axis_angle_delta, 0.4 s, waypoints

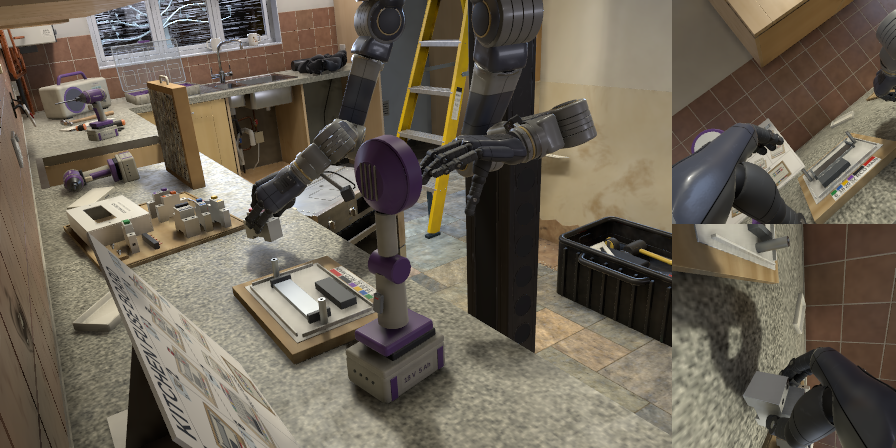R 505 -80 973, 24 -64 -73, 94 35 0, 29, tips 16 22 124, 24 67 126, 7 67 125, -10 43 56, -22 42 51. L 317 310 1090, 62 -17 -77, -74 21 -64, 96, tips 15 12 123, 21 -106 124, 4 -106 125, -13 -107 122, -28 -104 102. Base. Camera 875 1000 1402, -42 -83 -37, -87 49 -10

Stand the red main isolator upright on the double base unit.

right position: 0.0 0.0 -0.2; rotation: -0.92 -0.40 -0.03 3.6; gripper: 1.5; thumb: 0.2 3.2 -1.1; index: -0.2 -1.7 -0.6; middle: -0.1 -1.6 -0.6; ring: 0.0 0.0 0.0; little: 0.0 0.0 0.0
left position: 0.0 0.0 0.0
base: 0.0 0.0 0.0
